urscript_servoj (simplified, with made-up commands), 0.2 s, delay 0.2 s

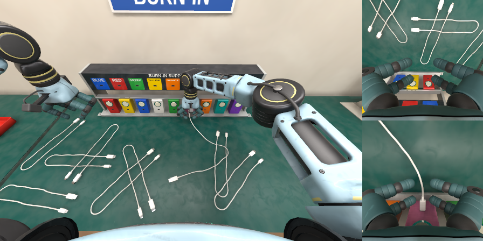R joints 94 3 -114 50 113 -80 -47, 558 -44 31, -11 -2 -99, 0 100 -2, 24, tips 19 -20 109, 19 20 109, -19 20 109, -19 -20 109. L joints 132 75 -114 112 105 -101 -54, 409 346 211, 0 0 -100, 0 100 0, 33, tips 19 25 110, 19 -25 110, -19 -25 110, -19 25 110. Torso joints 625. Base. Head 0 50. Camera 132 2 520, 64 0 -77, 0 -100 0
right: servoj([1.6446, 0.0524, -1.9926, 0.8663, 1.9712, -1.3981, -0.8284])
right: rq_move(201)
right: set_thumb([0.019, -0.020, 0.109])
right: set_index([0.019, 0.020, 0.109])
right: set_middle([-0.019, 0.020, 0.109])
right: set_ring([-0.019, -0.020, 0.109])
left: servoj([2.2961, 1.3165, -1.9946, 1.9478, 1.8370, -1.7688, -0.9492])
left: rq_move(179)
left: set_thumb([0.019, 0.025, 0.110])
left: set_index([0.019, -0.025, 0.110])
left: set_middle([-0.019, -0.025, 0.110])
left: set_ring([-0.019, 0.025, 0.110])
set_torso([0.625])
set_base([0.000, 0.000, 0.0000])
set_head([0.0008, 0.8741])

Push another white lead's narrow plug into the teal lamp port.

right: servoj([1.7122, 0.1700, -1.9932, 1.1365, 1.9453, -1.3421, -0.6937])
right: rq_move(179)
right: set_thumb([0.019, -0.024, 0.109])
right: set_index([0.019, 0.025, 0.110])
right: set_middle([-0.019, 0.026, 0.110])
right: set_ring([-0.019, -0.024, 0.110])
left: servoj([2.2991, 1.3205, -1.9932, 1.9536, 1.8372, -1.7715, -0.9466])
left: rq_move(178)
set_head([-0.0005, 0.8733])
